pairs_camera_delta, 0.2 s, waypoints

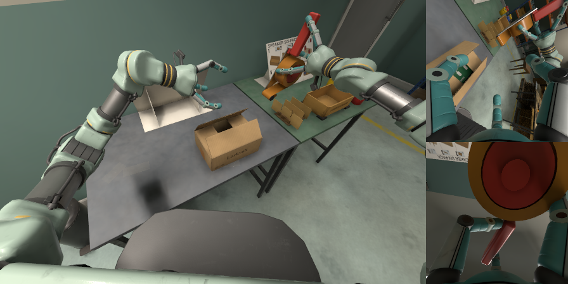R 324 -338 632, -29 -65 70, -89 -7 -44, 118, tips 0 3 131, 81 45 141, -92 49 134. L 6 -180 560, 80 1 60, 42 -72 -55, 111, tips 0 64 147, 55 -31 147, -55 -32 146. Base. Head 3 50. Camera 678, 0 -64 -77

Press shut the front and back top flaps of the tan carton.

R: position x=+0 y=+20 z=+24 rotation rx=-0.1 ry=-0.1 rz=+0.1 grip=+1 thumb thumb_x=+0 thumb_y=+14 thumb_z=-16 index index_x=-4 index_y=-10 index_z=+4 middle middle_x=+2 middle_y=-9 middle_z=+4 | L: position x=+0 y=+20 z=+24 grip=+1 thumb thumb_x=+0 thumb_y=+0 thumb_z=+0 index index_x=+0 index_y=+0 index_z=+0 middle middle_x=+0 middle_y=+0 middle_z=+0 | base forward=+0 left=+0 turn_left=+0.0
